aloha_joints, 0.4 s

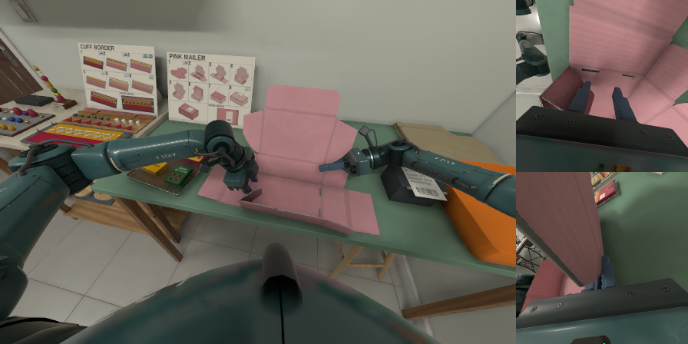R joints 71 47 -90 67 -23 64 -80, 538 -166 60, 1 93 -37, 94 -14 -31, 3. L joints 72 36 -81 109 -108 73 -26, 451 56 45, 18 -29 -94, 97 -12 22, 40. Torso joints 332. Base. Head 5 46. Camera 109 7 461, 69 6 -72, 9 -100 0
[1.265, 0.627, -1.421, 1.899, -1.892, 1.281, -0.462, 0.37, 1.233, 0.823, -1.566, 1.173, -0.400, 1.111, -1.398, 0.03, 0.332, 0.000, 0.000, 0.000, 0.091, 0.800]

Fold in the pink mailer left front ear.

[1.271, 0.600, -1.408, 1.832, -1.864, 1.278, -0.506, 0.19, 1.226, 0.818, -1.564, 1.163, -0.399, 1.111, -1.412, 0.00, 0.331, 0.000, 0.000, 0.000, 0.091, 0.799]
